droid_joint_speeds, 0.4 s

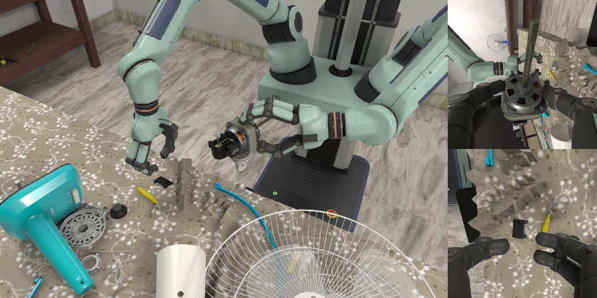R joints 3 42 -9 76 -31 67 -15, 696 -349 89, 5 4 -100, 99 -11 5, 37, tips 0 -31 158, 15 29 160, -15 29 160. L joints -5 37 5 110 77 53 -161, 623 -100 242, 26 -94 -24, -6 23 -97, 61, tips 0 43 176, 15 -37 178, -15 -44 178. Torso joints 416. Camera 1224 128 777, -65 -33 -68, -45 90 -1

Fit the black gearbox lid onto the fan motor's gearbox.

[-0.03, 0.10, -0.04, 0.06, -0.02, -0.20, 0.16, 0.76, 0.000, 0.000, 0.000, 0.000, 0.000, 0.000, 0.000, 0.000, 0.000, 0.00, 0.00, 0.00, 0.00, 0.00, 0.00, 0.00, 0.69, 0.000, 0.000, 0.000, 0.000, 0.000, 0.000, 0.000, 0.000, 0.000, 0.000]
